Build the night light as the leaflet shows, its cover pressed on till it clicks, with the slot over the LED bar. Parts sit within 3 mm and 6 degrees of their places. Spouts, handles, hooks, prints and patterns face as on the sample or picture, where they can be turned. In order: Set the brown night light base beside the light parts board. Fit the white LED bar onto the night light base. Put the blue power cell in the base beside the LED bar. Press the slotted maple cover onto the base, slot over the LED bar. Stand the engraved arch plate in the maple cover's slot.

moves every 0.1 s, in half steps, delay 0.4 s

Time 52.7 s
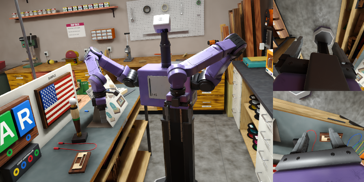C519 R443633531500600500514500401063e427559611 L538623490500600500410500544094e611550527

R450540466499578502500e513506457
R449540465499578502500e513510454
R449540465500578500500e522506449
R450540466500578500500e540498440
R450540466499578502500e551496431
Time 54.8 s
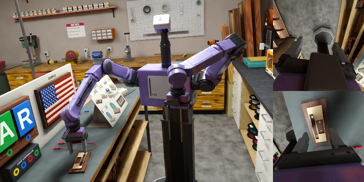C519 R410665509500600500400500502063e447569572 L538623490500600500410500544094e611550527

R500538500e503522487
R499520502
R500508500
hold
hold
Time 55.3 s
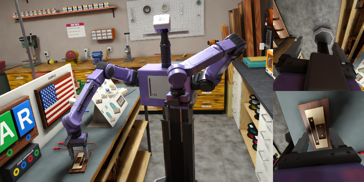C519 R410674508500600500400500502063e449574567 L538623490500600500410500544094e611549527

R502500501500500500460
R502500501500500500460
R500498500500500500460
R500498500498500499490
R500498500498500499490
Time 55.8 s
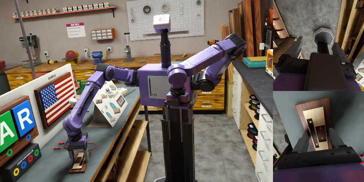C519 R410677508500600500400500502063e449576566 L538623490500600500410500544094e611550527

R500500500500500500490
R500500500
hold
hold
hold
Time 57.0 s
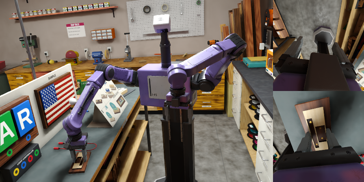C519 R410676508500600500400500502046e449575566 L538623490500600500410500544094e611550527

R511370521e537432537
R512370524e537438537
R512370524e540444534
R510370523e539450535
R512370524e539458531
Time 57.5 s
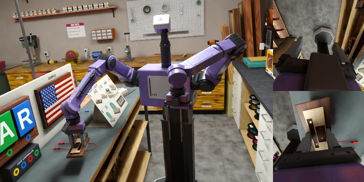C519 R411653511500600500400500502046e453563572 L538623490500600500410500544094e611550527

R512370524e538464530
R512368524e533468529
R510370523e530474523
R510376523e524480518
R510388520e529490505
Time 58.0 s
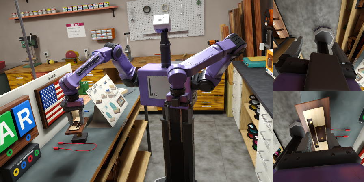C519 R414624516500600500400500502046e462550580 L538623490500600500410500544094e611550526

R508414516e528500494
R504442511e525506487
R502470504e514506488
hold
R500496500
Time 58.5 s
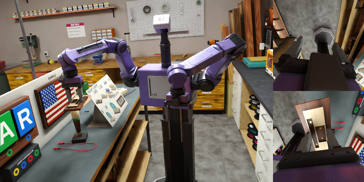C519 R416597521500600500400500502046e469545585 L538623490500600500410500544094e611549526

hold
hold
hold
hold
B498500501
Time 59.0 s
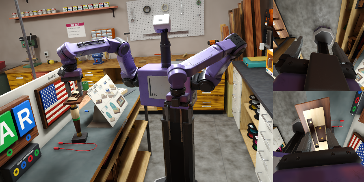C519 R416592521500600500400500502046e473545583 L538623490500600500410500544094e611550527

B492500502
B482500505
B472500508
B463500511
B454499513
B447499515
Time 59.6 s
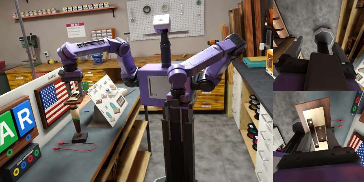C519 R417592522500600501400500502046e473545584 L539624491500600500410500544094e612550528

B441499516
B436499516
B431499518
B428499519
B427499519
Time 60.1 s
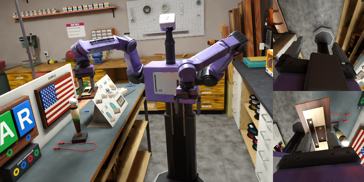C519 R431592538500600500400500497046e483545599 L554624512500600500408500540094e624550549

R502498501 B428498520
B429498519
R498500499 B432499517
B436499514
B442499515
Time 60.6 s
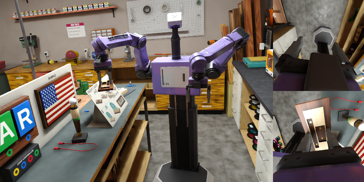C519 R451592564500600500400500491046e499545628 L575623546500600500406500534094e642550586

B448499515
R501500496 B455499511
B463499509
B473500506
B483500503
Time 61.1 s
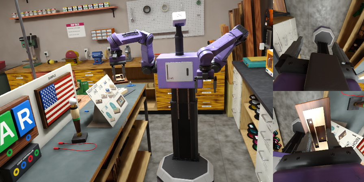C519 R468592589500600500401500485046e512545656 L593623579500600500404500528094e658550624

B492500501
B498500497
B501500487
B501500475
R498498503 B500500464
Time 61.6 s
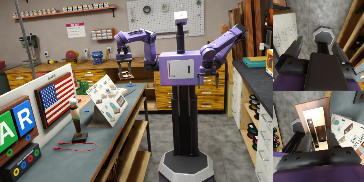C519 R475591601500600500402500482046e518545671 L600623594500600500403500525094e665550643

R495498506 L496498505 B500500454
R495498506 L495498503 B500500444
B500500436
R499500502 B500500430
B500500425
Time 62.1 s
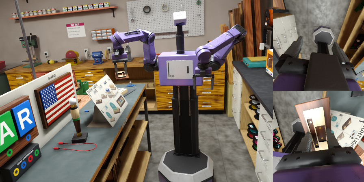C519 R466592608500600500401500490046e515545675 L591624592500600500405500533094e660550638

B500500420
B500500417
B500500416
B500500417
R502498501 B500500418
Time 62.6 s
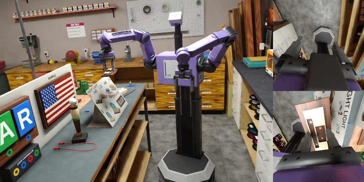C519 R444592640500600500401500514046e508545692 L560624594500600500416500555094e640550622

B500500421
B500499427
B500499434
R501498498 B500499441
B500499449
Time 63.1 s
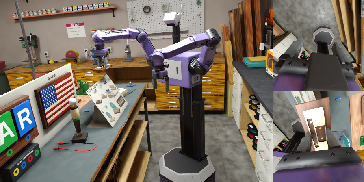C519 R428592685500600500410500543046e505545715 L525624606500600500436500577094e610549610

B500499459
R502498497 B500499469
B499499480
R502496497 L504500498 B499499491
R501496496 L505500497
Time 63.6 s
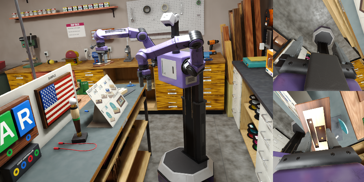C519 R425592719500600500421500561046e507545733 L503623621500600500454500589094e585549606

hold
hold
R500500500
hold
hold
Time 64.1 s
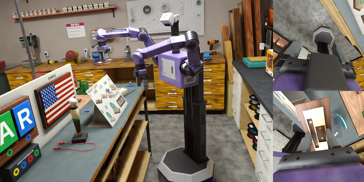C519 R425592727500600500424500565046e508545738 L499623625500600500459500591094e578549606

hold
hold
hold
hold
hold
